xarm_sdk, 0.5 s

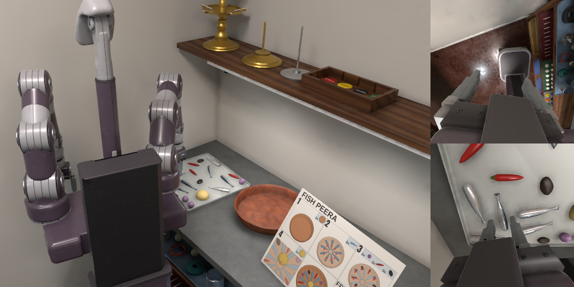R 399 -376 40, 0 1 -100, -94 -34 0, 35. L 293 128 136, -1 0 -100, -26 -97 0, 94. Base. Camera -1173 246 1118, 78 -40 -48, -45 -89 3
right.set_servo_cartesian([398.8, -376.4, 40.3, 180.0, 0.6, -70.2])
right.set_gripper_position(316)
left.set_servo_cartesian([293.1, 128.4, 136.3, 179.8, 0.3, -15.2])
left.set_gripper_position(850)
base.move(0.0, 0.0, 0.0)

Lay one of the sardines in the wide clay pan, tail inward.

right.set_servo_cartesian([398.9, -376.2, 19.5, 180.0, 0.5, -70.2])
left.set_servo_cartesian([293.2, 128.4, 136.1, 179.9, 0.3, -15.2])
base.move(0.0, -0.1, 0.0)
